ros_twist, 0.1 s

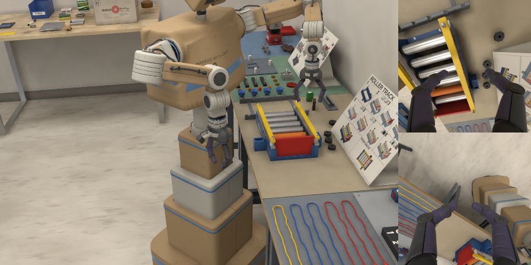R 342 -327 185, 0 0 -100, -98 18 0, 27, tips 0 -22 146, 0 21 147. L 336 315 162, -1 -1 -100, 86 51 -1, 73, tips 0 49 146, 0 -41 147. Base. Camera 1090 -1250 995, -58 64 -50, 76 64 -5

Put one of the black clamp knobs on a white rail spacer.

right_twist: {linear: {x: 0.000, y: 0.000, z: 0.000}, angular: {x: 0.00, y: 0.00, z: 0.00}}
right_gripper: {position: 0.027}
right_thumb: {thumb_x: 0.000, thumb_y: 0.000, thumb_z: 0.000}
right_index: {index_x: 0.000, index_y: 0.000, index_z: 0.000}
left_twist: {linear: {x: 0.138, y: 0.208, z: -0.003}, angular: {x: -0.01, y: 0.00, z: -0.26}}
left_gripper: {position: 0.056}
left_thumb: {thumb_x: 0.000, thumb_y: -0.024, thumb_z: 0.000}
left_index: {index_x: 0.000, index_y: 0.031, index_z: 0.000}
cmd_vel: {linear: {x: 0.000, y: 0.000}, angular: {z: 0.00}}
